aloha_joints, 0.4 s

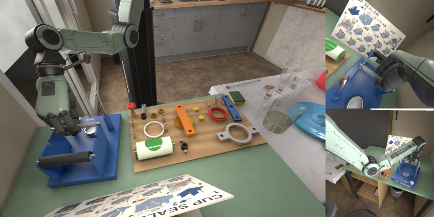R joints 67 28 83 22 -81 -36, 414 -552 946, 0 0 -100, 88 -48 0, 10, tips 19 41 149, 30 71 150, 8 70 150, -13 51 67. Torso joints 720. Camera 851 -519 1328, -57 44 -69, 62 79 -1
[1.168, 0.481, 1.448, 0.386, -1.410, -0.626, 0.09, 0.019, 0.041, 0.149, 0.030, 0.071, 0.150, 0.008, 0.070, 0.150, -0.013, 0.051, 0.067, 0.720]

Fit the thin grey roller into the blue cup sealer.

[1.169, 0.473, 1.431, 0.388, -1.386, -0.637, 0.00, 0.020, 0.060, 0.142, 0.029, 0.062, 0.147, 0.007, 0.060, 0.145, -0.013, 0.052, 0.067, 0.720]
